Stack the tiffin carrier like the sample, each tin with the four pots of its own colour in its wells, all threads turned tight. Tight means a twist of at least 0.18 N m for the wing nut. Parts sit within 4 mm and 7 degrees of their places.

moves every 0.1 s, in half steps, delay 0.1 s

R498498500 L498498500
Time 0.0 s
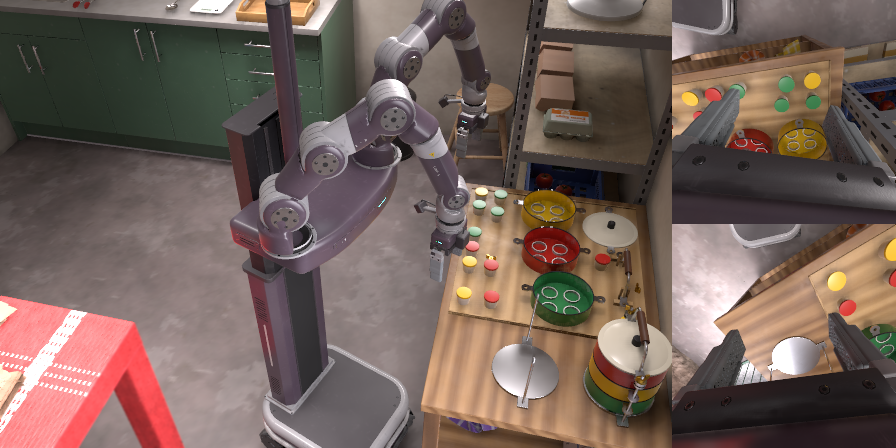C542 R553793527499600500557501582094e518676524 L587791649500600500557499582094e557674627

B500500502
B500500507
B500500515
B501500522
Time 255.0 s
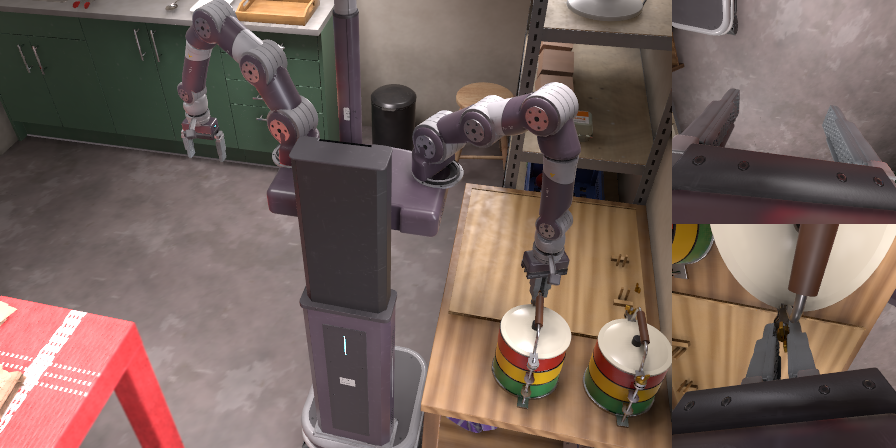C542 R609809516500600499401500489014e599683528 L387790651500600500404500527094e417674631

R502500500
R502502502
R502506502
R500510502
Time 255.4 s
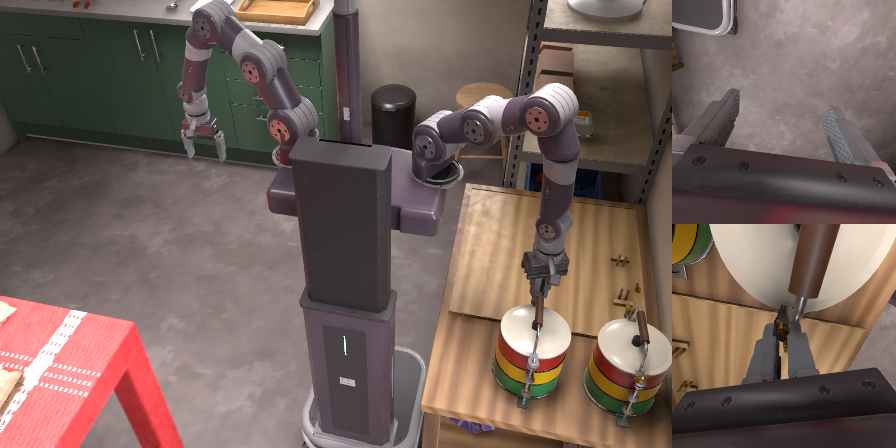C542 R609809516500600499401500489014e599684528 L387790651500600500404500527094e417674631

R500512502
R500508502
hold
R500500502
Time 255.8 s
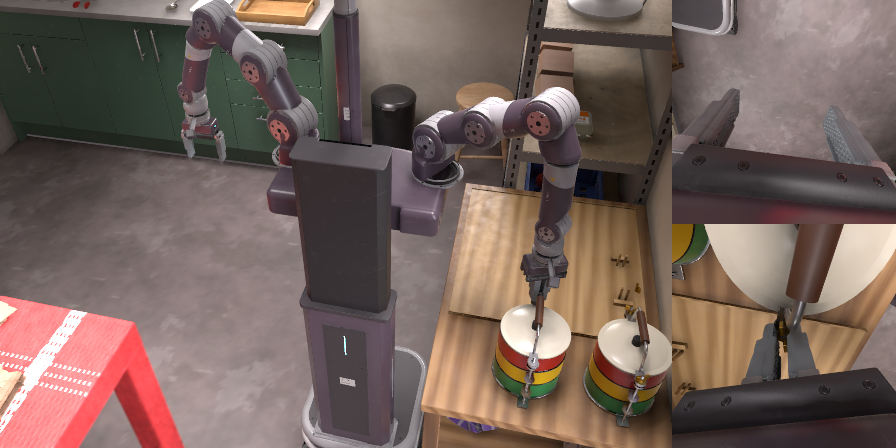C542 R609811516500600499401500489014e600685527 L387790651500600500404500527094e417674631

hold
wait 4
R502500502500500500510
R502500502500500500505
hold
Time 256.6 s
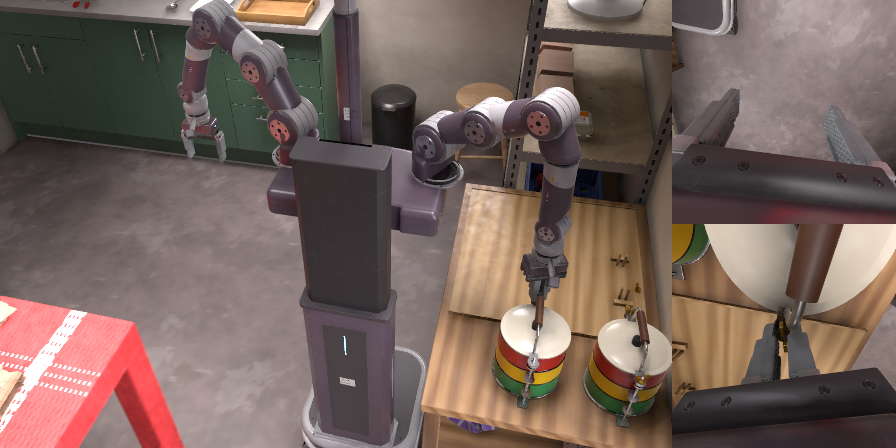C542 R609811516500600500401500489024e600685527 L387790651500600500404500527094e417674631

R500498500
R500494500
R502488500500502500500
R502484500
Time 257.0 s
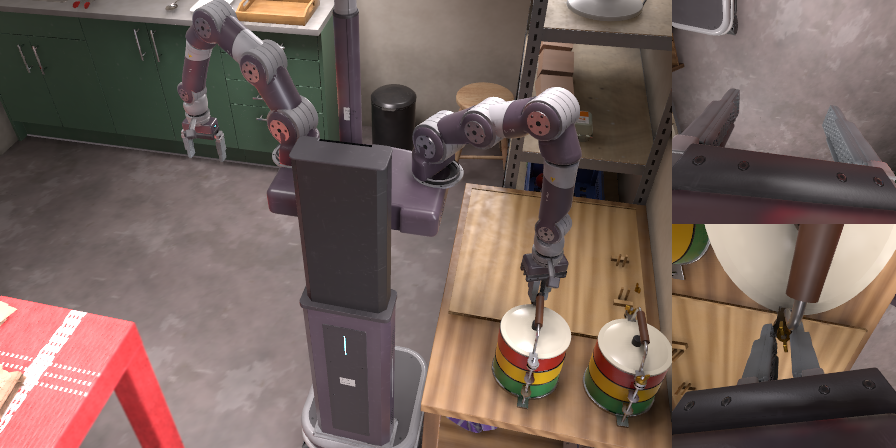C542 R609811516500600499401500489019e600685527 L387790651500600500404500527094e417674631

R500486500500502500500
R500490500
hold
hold
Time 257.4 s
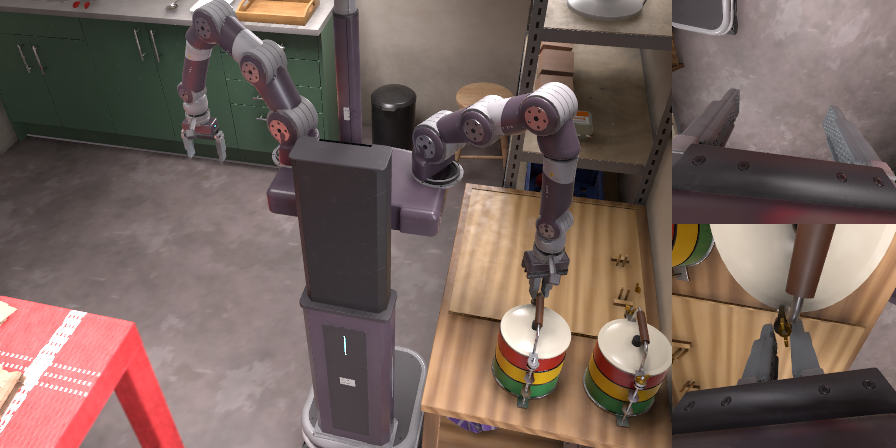C542 R609808516500600499400500491019e598683528 L387790651500600500404500527094e417674631

R500500502500500500491
hold
hold
hold
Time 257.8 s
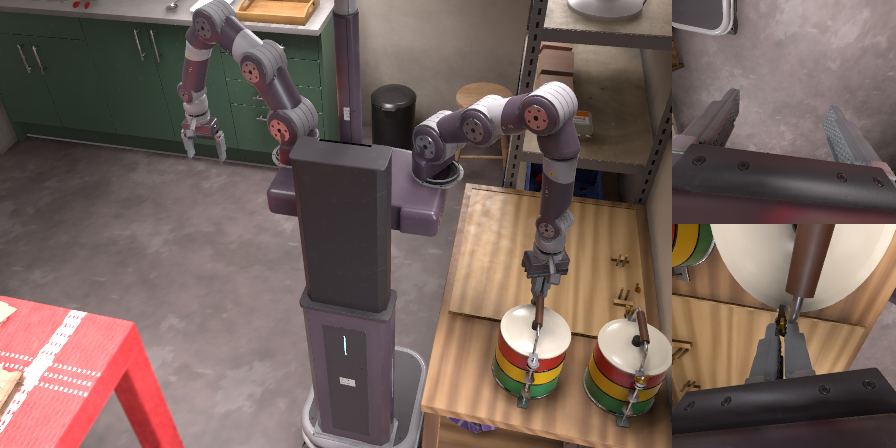C542 R609808516500600499400500491010e598683528 L387790651500600500404500527094e417674631

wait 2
R500498502500540500500
R500498502500580500500
R502500500500602498500
R502500500500608498500
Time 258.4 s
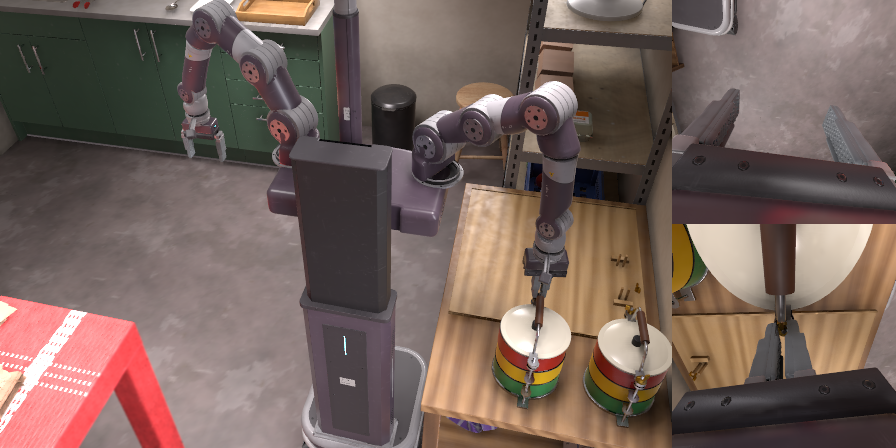C542 R609808516500600500404500529010e598683528 L387790651500600500404500527094e417674631

R502500500500610498500
R502500500500610500500
R502498500500612500500
R502498502500612498500
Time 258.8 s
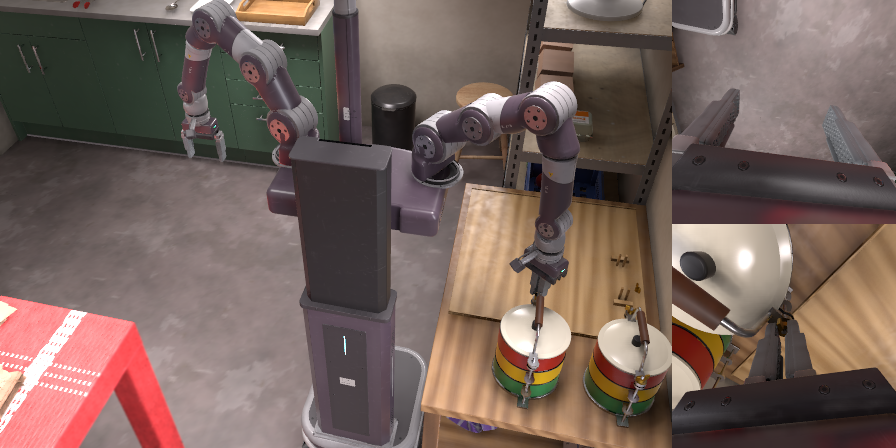C542 R609808516500600499448500585010e598683528 L387790651500600500404500527094e417674631

R502500502500612498500
R500500500502610498500
R500500500502610498500
R500500502500612500500
